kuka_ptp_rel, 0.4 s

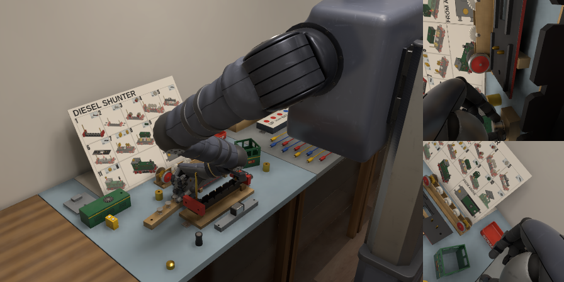R joints 34 82 -52 127 54 -47 33, 439 -300 261, 0 0 -100, 94 35 0, 13, tips 15 27 124, 15 67 126, 7 44 74, -10 40 66, -21 39 59. L joints 54 2 -119 71 12 -92 73, 489 76 32, 17 72 -67, -97 23 0, 2, tips 15 -33 124, 16 -57 125, 6 -44 72, -10 -40 63, -22 -39 57. Torso joints 819. Base. Camera -257 766 774, 58 -66 -48, -75 -66 0

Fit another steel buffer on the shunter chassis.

R: GRIP(12.9)
L: PTP_REL {A1 0.49, A2 0.34, A3 0.27, A4 1.11, A5 0.15, A6 -0.64, A7 -0.22}
L: GRIP(0.2)
L: SET_middle({middle_x 0.0, middle_y 0.0, middle_z -1.3})
L: SET_ring({ring_x 0.0, ring_y -1.0, ring_z -0.3})
L: SET_little({little_x 0.8, little_y -1.1, little_z -1.4})
